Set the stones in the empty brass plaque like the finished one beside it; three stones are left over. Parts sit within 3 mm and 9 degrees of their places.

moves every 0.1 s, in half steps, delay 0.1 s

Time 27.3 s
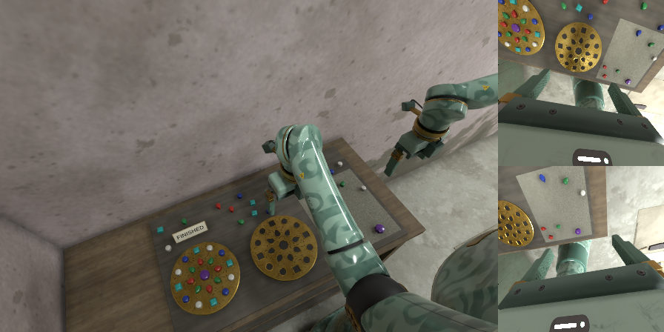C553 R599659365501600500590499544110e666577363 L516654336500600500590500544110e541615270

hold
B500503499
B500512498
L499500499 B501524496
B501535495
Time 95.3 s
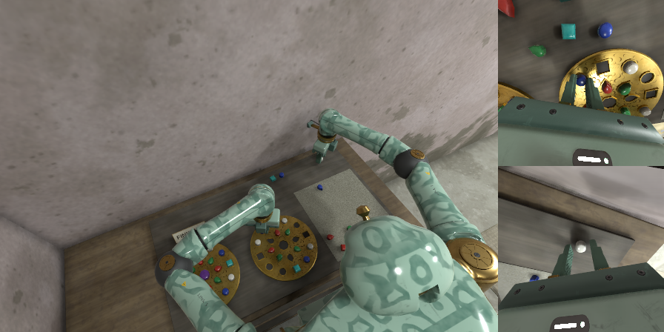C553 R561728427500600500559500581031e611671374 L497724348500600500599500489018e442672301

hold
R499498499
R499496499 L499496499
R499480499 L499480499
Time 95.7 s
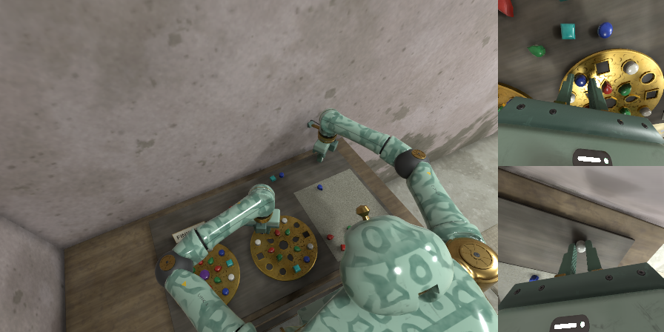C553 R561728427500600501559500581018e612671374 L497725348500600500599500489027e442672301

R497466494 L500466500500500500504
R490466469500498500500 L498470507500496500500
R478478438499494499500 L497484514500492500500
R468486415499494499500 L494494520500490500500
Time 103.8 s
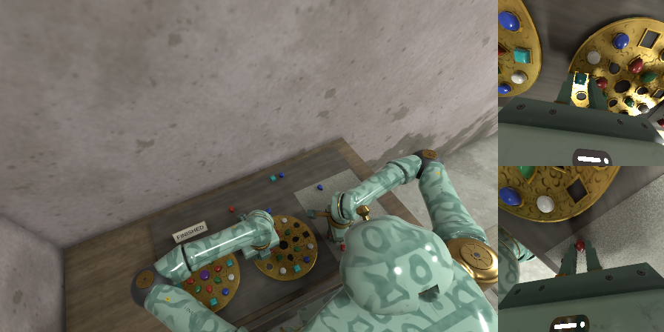C553 R556724342500600500495500600017e621669374 L495721326500600500592500539034e433664290

R465476497500484500500 L477480540500528500500
R445484497500480500500 L465492560500534500500
R434486496500480500500 L461498569500536500500
R431486493501480501500 L459500574500536500500
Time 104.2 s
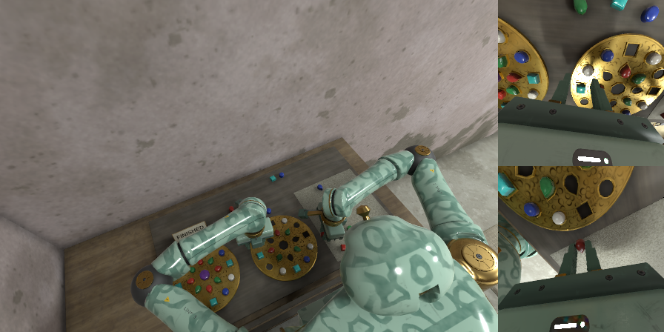C553 R546721342500600500482500598017e610666375 L489719337500600500598500518037e433665291

R431490493501480501500e431506496 L459504574501536501500
R432494495500480500500e434512494 L459508574501536501500
R435496495500480500500 L462510568503536500500
R446498495500480503500 L470512556503536500500
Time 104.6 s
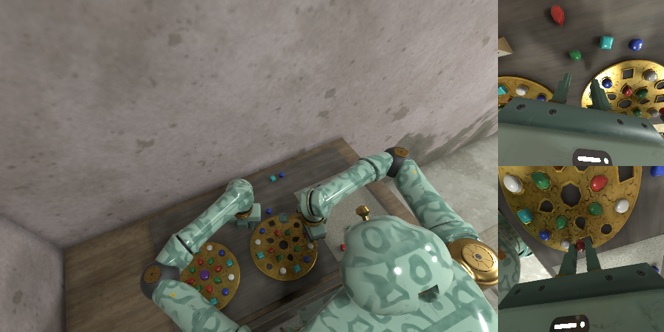C553 R531719341501600500468500595017e595667374 L480720353500600500600500492037e437670295

R462504494500480503500 L479514539501534501500
R482504498501488501500 L489508521501522501500
hold
hold
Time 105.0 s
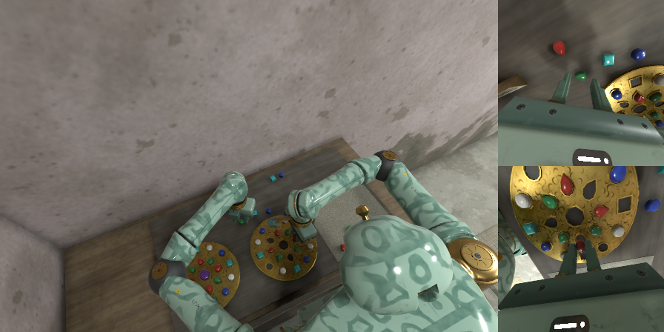C553 R526720340500600500459500591017e591669373 L477722358500600500597500476037e439672297

R501500499500500500500
hold
R503512500
R503522500 L500500500
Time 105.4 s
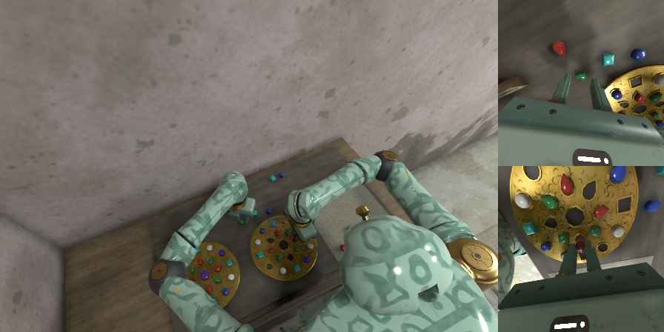C553 R526721340500600500459500591017e591669373 L477722358500600500597500476037e439672297

R503526500500502500500 L500510500
R501520499 L500520500
R501514499 L500524497
R500508500 L501520499e503522497
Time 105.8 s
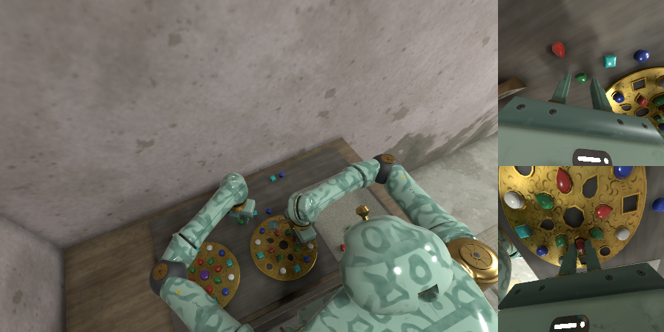C553 R527725340500600500460500592017e591673372 L477726358500600500597500476037e439675297

L500512500
hold
hold
R501502499500500500510 L501498499500500500463
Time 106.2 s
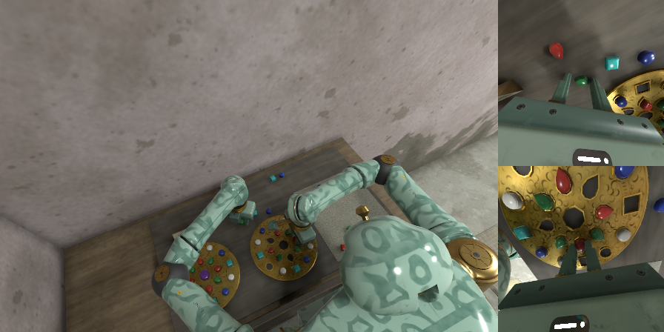C553 R526726340500600500460500592017e591673372 L477728358500600500597500476037e439677297

R501502499500500500506
hold
R500498500
R500496500 L500496500
R501482499 L500482500
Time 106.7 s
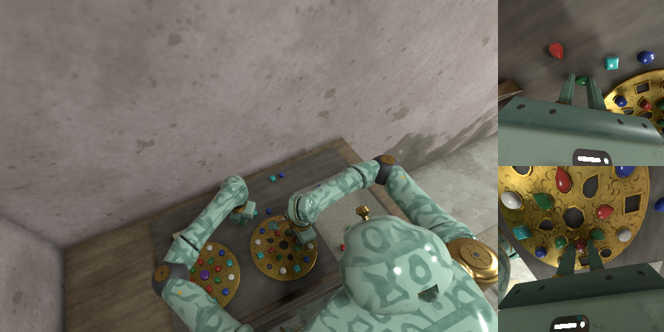C553 R527726341500600500460500592023e592673372 L477727358500600500597500476024e439677297

R500468503500502500504 L501468499
R498468524500514500500 L509468492500502500500
R494480549500528500500e514486503 L519478485500504500500
R490490572500534500500e518494505 L528486480500504500500
